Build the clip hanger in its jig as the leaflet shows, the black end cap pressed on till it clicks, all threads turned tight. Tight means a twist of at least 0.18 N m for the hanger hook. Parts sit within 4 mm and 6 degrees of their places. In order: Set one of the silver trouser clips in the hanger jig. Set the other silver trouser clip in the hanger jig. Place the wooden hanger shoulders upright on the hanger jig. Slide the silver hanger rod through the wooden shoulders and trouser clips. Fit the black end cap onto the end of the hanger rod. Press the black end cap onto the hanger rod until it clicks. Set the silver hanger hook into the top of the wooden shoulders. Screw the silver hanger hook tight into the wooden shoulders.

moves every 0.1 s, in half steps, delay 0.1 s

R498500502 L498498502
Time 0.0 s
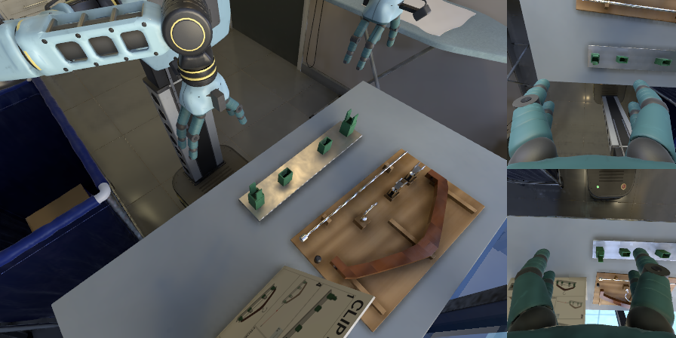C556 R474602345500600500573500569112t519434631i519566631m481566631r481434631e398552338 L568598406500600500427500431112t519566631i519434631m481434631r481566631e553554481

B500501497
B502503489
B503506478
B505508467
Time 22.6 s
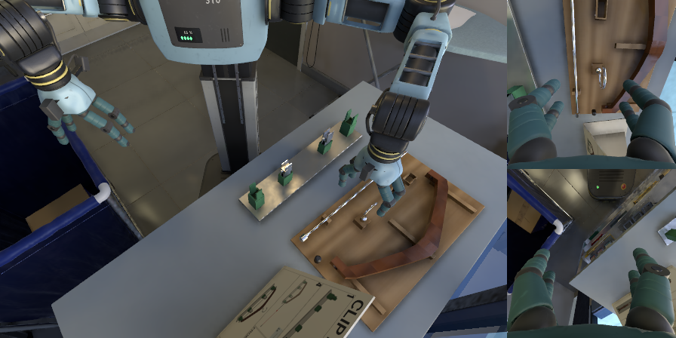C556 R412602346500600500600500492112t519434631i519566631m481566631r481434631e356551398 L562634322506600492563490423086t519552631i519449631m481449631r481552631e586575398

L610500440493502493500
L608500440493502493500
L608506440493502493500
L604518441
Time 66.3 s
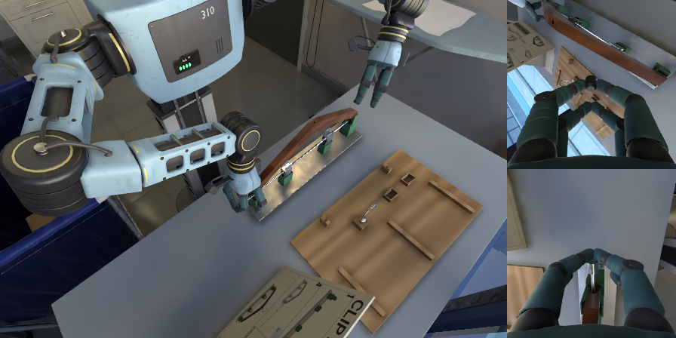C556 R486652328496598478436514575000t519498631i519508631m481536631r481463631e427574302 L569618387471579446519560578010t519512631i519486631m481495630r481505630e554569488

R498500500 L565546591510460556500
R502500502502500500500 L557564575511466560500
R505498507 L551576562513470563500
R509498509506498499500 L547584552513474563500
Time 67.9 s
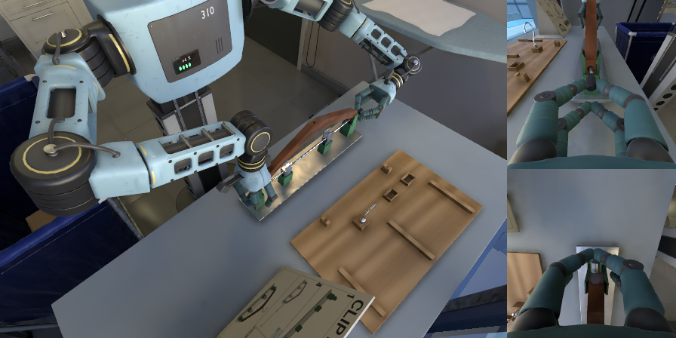C556 R493651332498599489435507575000t519498631i519508631m481536631r481463631e429575302 L580656410428531438435500576010t519512631i519486631m481495630r481505630e557605471

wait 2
R496498499 L494498497
hold
R496500499
R496500499
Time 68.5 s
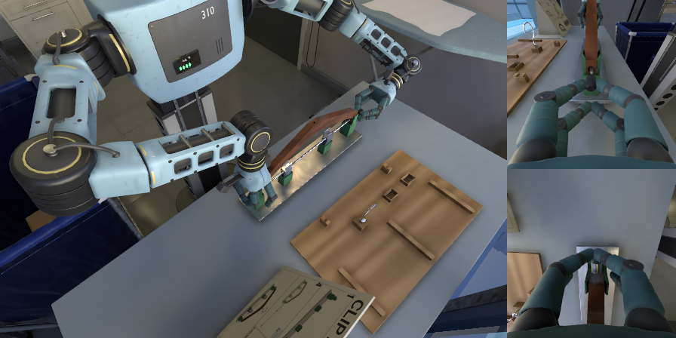C556 R493651332498599489435507575000t519498631i519508631m481536631r481463631e429575302 L580656409428531438435500576010t519512631i519486631m481495630r481505630e557605471

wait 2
L492496497503500496500
L488496496503500494500
L485496494
L483496491
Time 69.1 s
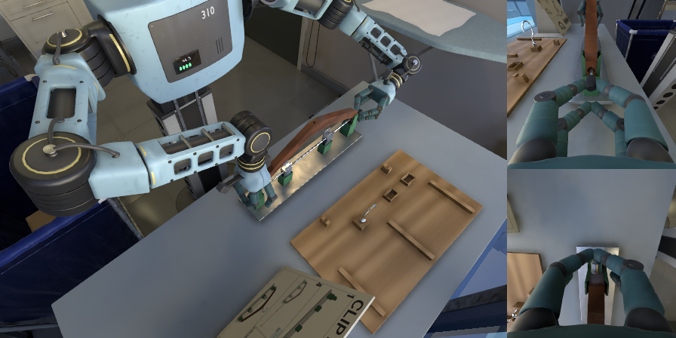C556 R493651332498599489435507575000t519498631i519508631m481536631r481463631e429575302 L578656408428533439435500576010t519512631i519486631m481495630r481505630e556603473

L483496489
L484496487
L486498488
L485498490
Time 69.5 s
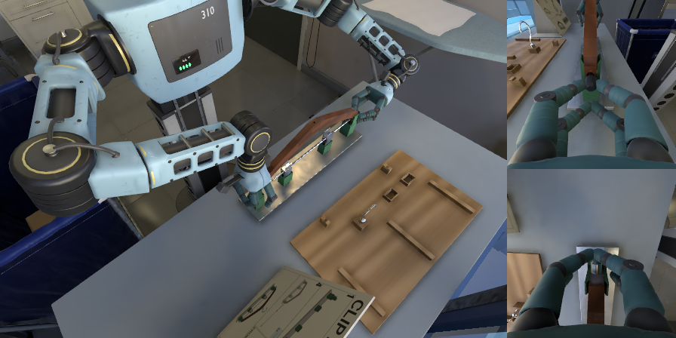C556 R493651332498599489435507575000t519498631i519508631m481536631r481463631e429575302 L576656407428533439435501576010t519512631i519486631m481495630r481505630e556602474

hold
hold
L496498499
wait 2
L496498499t500495498i500509497m500507497r500493497
Lt500499500i500501500m500501500r500501500
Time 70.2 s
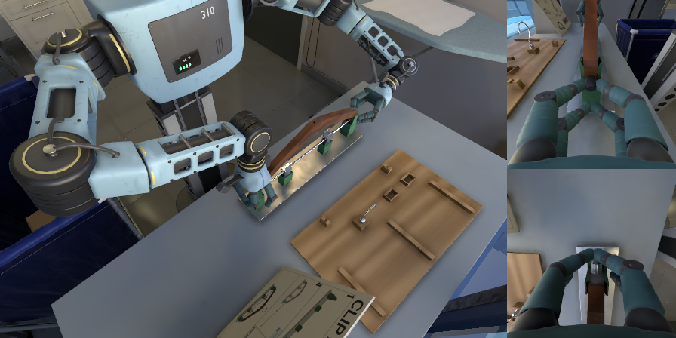C556 R493651332498599489435507575000t519498631i519508631m481536631r481463631e429575302 L575656406428533439435501576010t519512631i519486631m481495630r481505630e556602475

L498498502t500502500i500498500m500498500r500502500
L501498504t500504500i500496500m500496500r500504500
L512498514t500511500i500490499m500486500r500513500
L521498519t500516500i500485500m500481501r500518501
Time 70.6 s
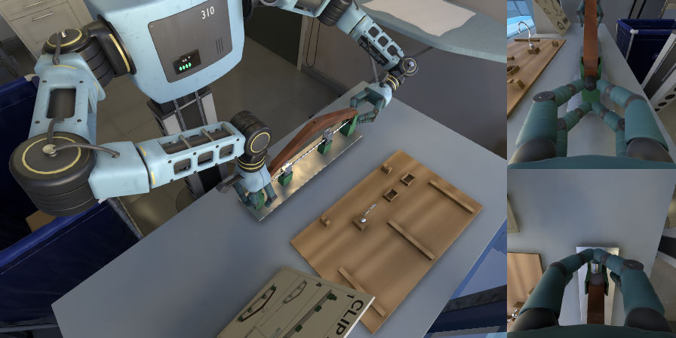C556 R493651332498599489435507575000t519498631i519508631m481536631r481463631e429575302 L575656406428533439435501576016t519515631i519483631m481491630r481509630e556602474

L530498517t500510500i500491500
L530498504i500496500m500490500r500510500
L528498488
L524498475502500500500
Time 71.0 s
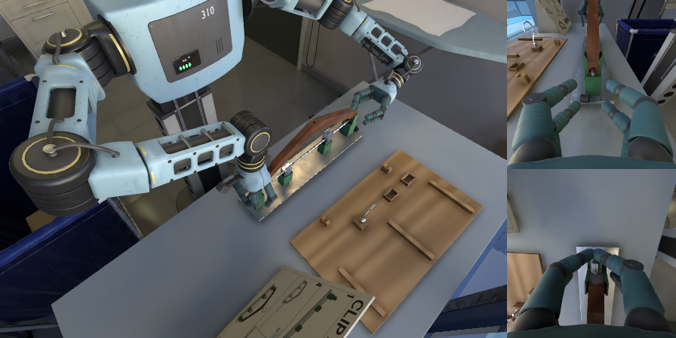C556 R493651332498599489435507575000t519498631i519508631m481536631r481463631e429575302 L581656408428533439435501576039t519527631i519472631m481474631r481525631e557605469

L514498474r500501500
L501496478
R500498502 L492496485
R499498504 L486498488
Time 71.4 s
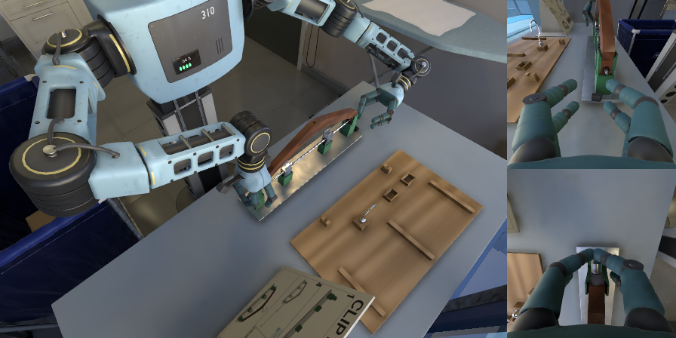C556 R493651332498599489435507575000t519498631i519508631m481536631r481463631e429575302 L584656404428533439435500576039t519527631i519472631m481473631r481527631e558606464

R503498507e512494504 L483498489e499502504
R505500507 L483500489e499498508
R507500507 L485498490
R507500507 L489500492
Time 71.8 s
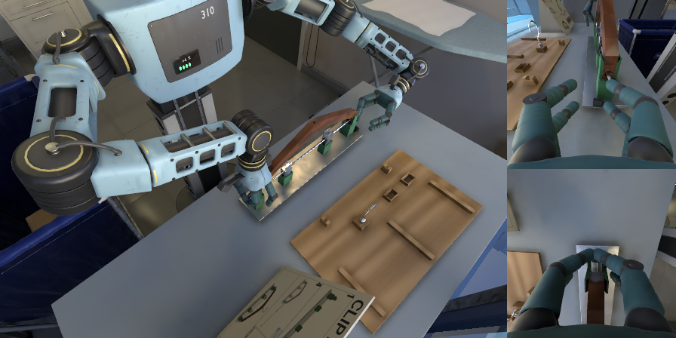C556 R493651333498599489435507575000t519498631i519508631m481536631r481463631e431574303 L581656402428533439435500576039t519527631i519472631m481473631r481527631e558605466

hold
L493500495
Ri500489496
Lt500502501
R505498509
Ri500489495
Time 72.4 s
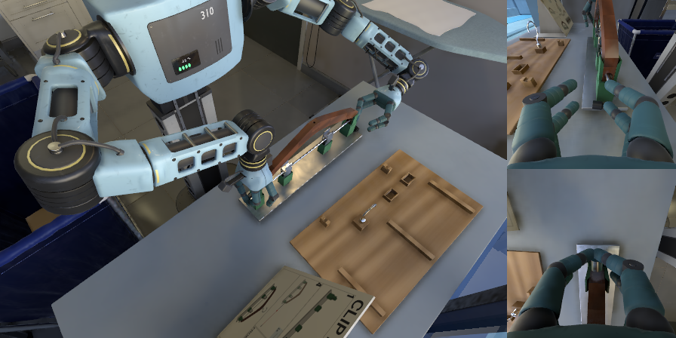C556 R494651332498599489434507575000t519498631i519509631m481536631r481463631e431574303 L581656401428533439436500577037t518526630i519472631m481473631r481527631e558606466

R508498511 L491500493t501503502
R512498514i500493498 L487500490
R514498516i500493497 L485500490
R514498516502502498500 L484502487t501504502
R513498518 Lt501505502
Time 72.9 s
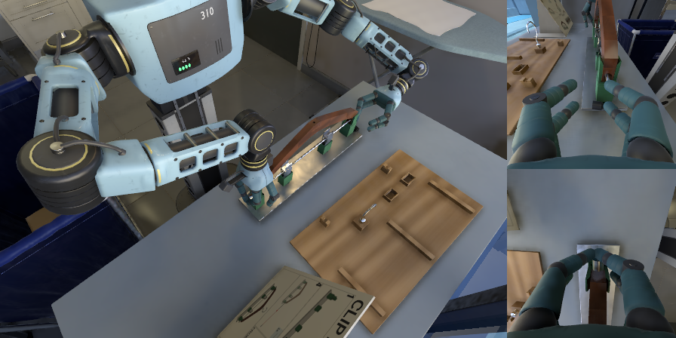C556 R494651333497599488434507575000t519499630i519510632m481536631r481463631e432574303 L581655402428533440436500577036t518525630i519472631m481473631r481527631e558605466

R514498516 L488504486t501506502
R506498511i500495498 L495502493t501507502
R497498504 L502500500
R494498501 L507500505t502507503
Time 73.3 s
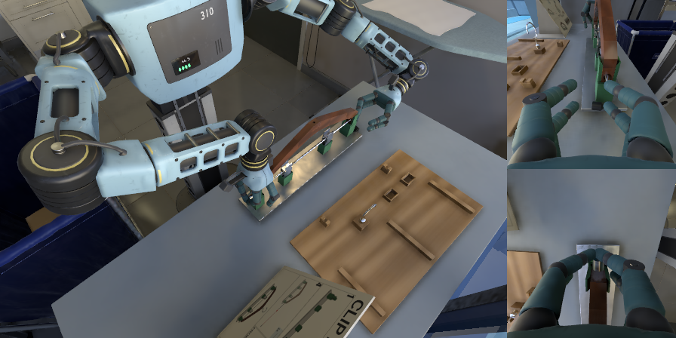C556 R494651333497599488434507575000t519500630i519511632m481536631r481463631e432575303 L581655401427533440436500577037t518525630i519472631m481473631r481527631e558606466

R490498499t500508496 L512500512
L514500516
L514498516t499497499
R496500497 Lt499495498
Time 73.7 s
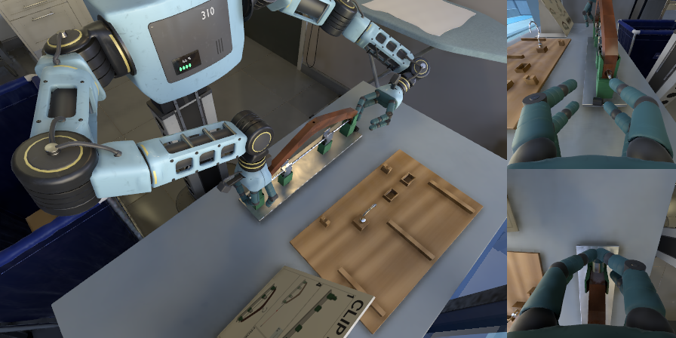C556 R493651332498599489435507575000t519501629i519513632m481536631r481463631e430575303 L583656403428533439435500576044t520532633i519472631m481473631r481527631e558606465

hold
L498498500
hold
hold
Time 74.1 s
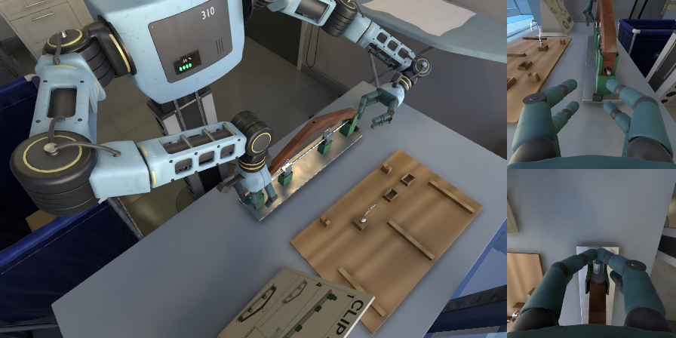C556 R493651332498599489435507576000t519502629i519513632m481536631r481463631e429575303 L584656404428533439435500576039t519528631i519472631m481473631r481527631e559606464

hold
L501494506491508482500m500499500r500501500
L506490511479518462500
L510484514472526447500
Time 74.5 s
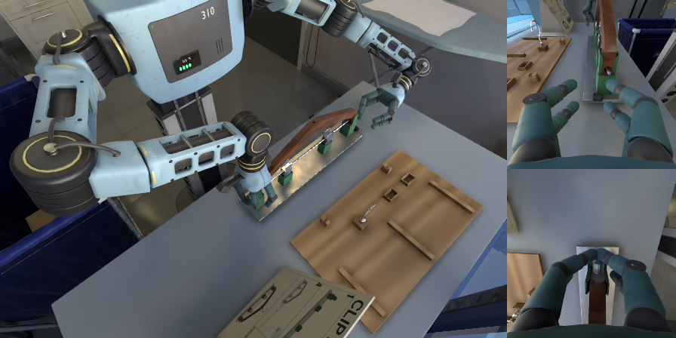C556 R493651332498599489435507576000t519502629i519513632m481536631r481463631e429575303 L585656404428534439436503577039t519527631i519472631m481473631r481527631e559605464

L512482516467532438500
L512482516465534436500
L510484516465538436500
L506486511467544438500
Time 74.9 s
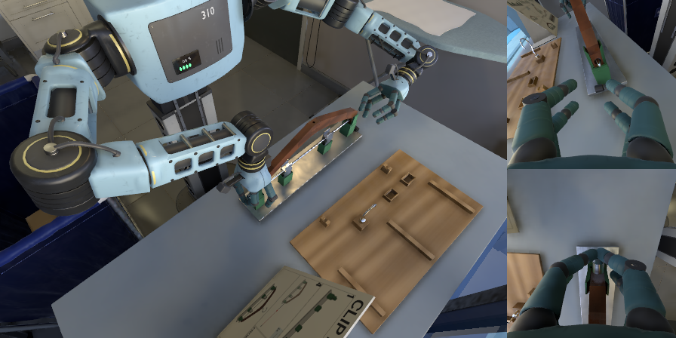C556 R493651332498599489435507576000t519502629i519513632m481536631r481463631e429575302 L587653407432548444458537583039t519527631i519472631m481472631r481528631e559601469

L501490508471550441500
L497492504472552441500
L497492504472552443500
L497492504472554443500
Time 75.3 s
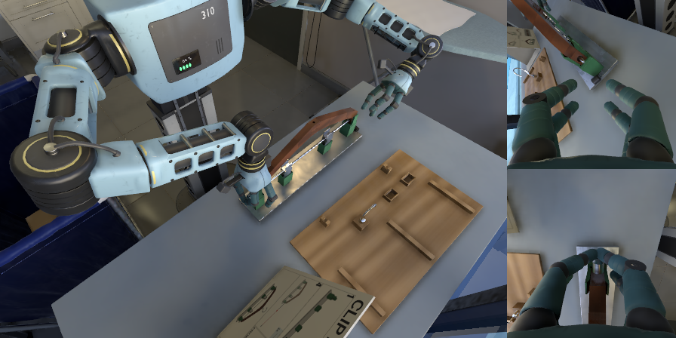C556 R493651332498599489435507576000t519502629i519513632m481536631r481463631e429575302 L588652409438562452501561579039t519527631i519472631m481472631r481528631e559596473

L497492506474554443500
L495492505474554443500
L493492505474554445500
L492496501475560450500
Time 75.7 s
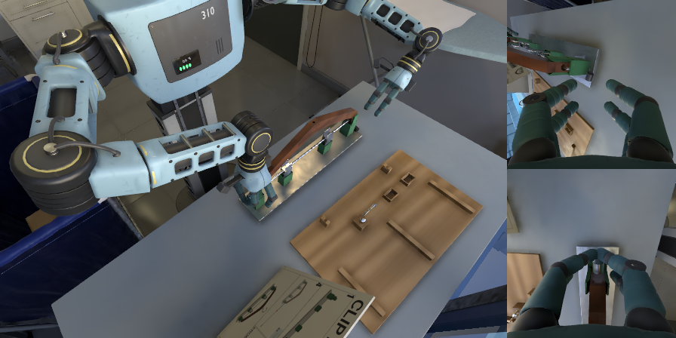C556 R493651332498599489435507576000t519502629i519513632m481536631r481463631e429575302 L589651410448575460547564560039t519527631i519472631m481472631r481528631e559591478

L490500499479564454500
L487502494480568459500
L487504494482570461500
L485504494482572461500
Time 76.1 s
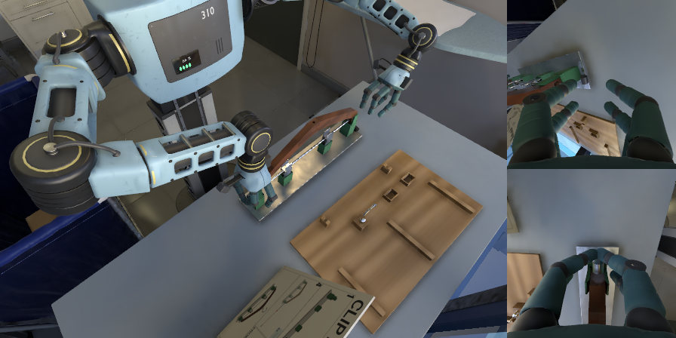C556 R493651332498599489435507576000t519502629i519513632m481536631r481463631e429575303 L587652410458585468584550521039t519527631i519472631m481472631r481528631e558587481

L485504494484572461500
L485504494484570461500
L485506494483570463500
L483508491483572465500
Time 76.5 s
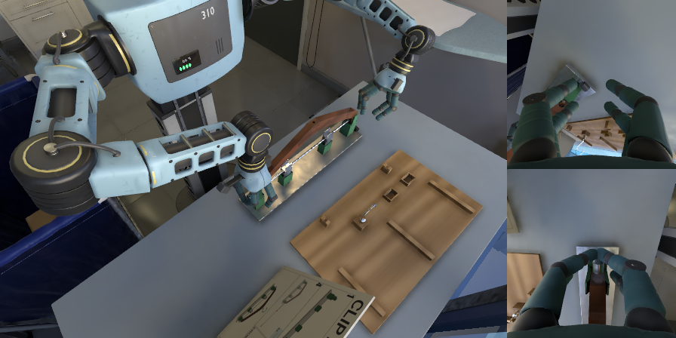C556 R493651332498599489435507576000t519502629i519513632m481536631r481463631e429575303 L586653409466590475594531482039t519527631i519472631m481472631r481528631e558586481

L481512489487574466500
L482516487490574470500
L480520485494574475500
L482518485495564479500
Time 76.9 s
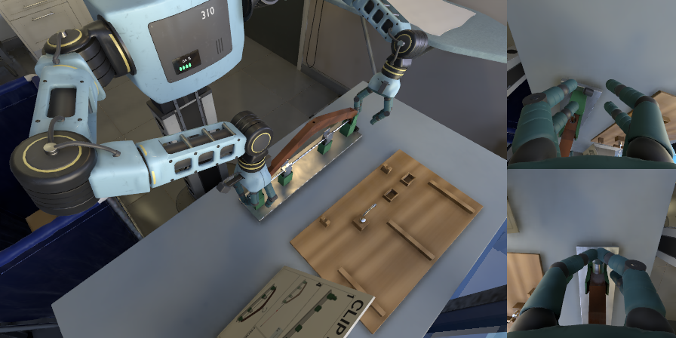C556 R493651332498599489435507576000t519502629i519513632m481536631r481463631e429575302 L583655407475595481580509440039t519527631i519472631m481472631r481528631e558586481

L486516488496550483500
L491508493500530490500
hold
L496500501500504498500
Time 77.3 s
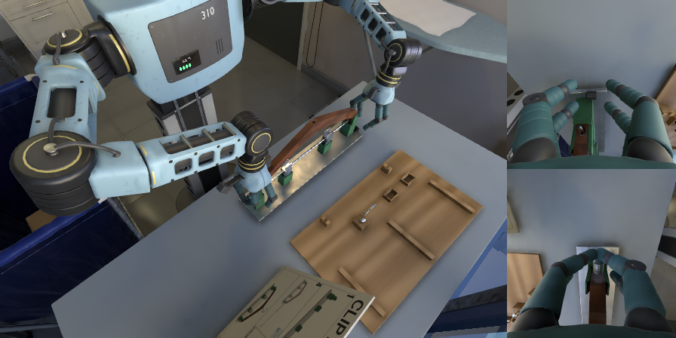C556 R493651332498599489435507576000t519502629i519513632m481536631r481463631e429575302 L581659405480597487555500417039t519527631i519472631m481472631r481528631e558590479

hold
hold
hold
L496508499500500500500t500495500i500505500m500505500r500495500
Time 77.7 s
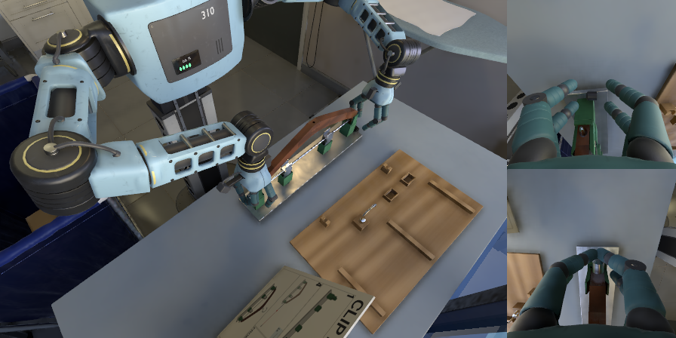C556 R493651332498599489435507576000t519502629i519513632m481536631r481463631e429575302 L581659405480597487554500416039t519527631i519472631m481472631r481528631e558590479

L494518499500502500500
L494526497t500495500i500505500m500505500
L494528497500504500500t500495500i500505500m500505500r500495500
L494522499t500495500i500505500m500505500r500496500
